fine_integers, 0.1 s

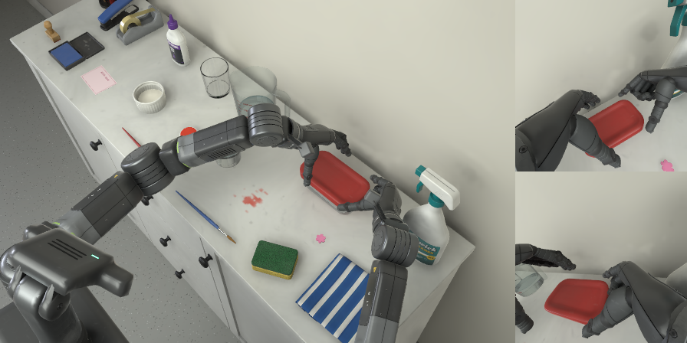R 707 -46 944, -1 81 -59, 100 1 0, 70, tips 15 -13 123, 15 101 125, 6 43 74, -10 40 66, -21 39 59. L 685 37 985, 4 -27 -96, -100 7 -7, 96, tips 15 14 122, 21 -108 123, 3 -108 124, -13 -109 121, -28 -105 102. Camera 140 -426 1966, 35 47 -81, 74 -67 -7
70735,-4607,94416,-16407,-16627,-8410,6999,1484,-1281,12269,1495,10124,12508,644,4311,7416,-970,4002,6585,-2100,3881,5924,68480,3667,98524,20150,-21767,3495,9600,1537,1448,12217,2071,-10766,12306,345,-10838,12430,-1276,-10871,12060,-2776,-10466,10196

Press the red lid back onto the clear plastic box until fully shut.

68259,-4856,98022,-16356,-17304,-7810,6991,1492,-1339,12210,1498,10539,12320,645,4312,7427,-976,3957,6559,-2106,3894,5940,65766,5586,100832,19163,-22633,5325,9600,1533,1441,12219,2073,-10771,12304,350,-10857,12426,-1274,-10890,12054,-2856,-10689,9996
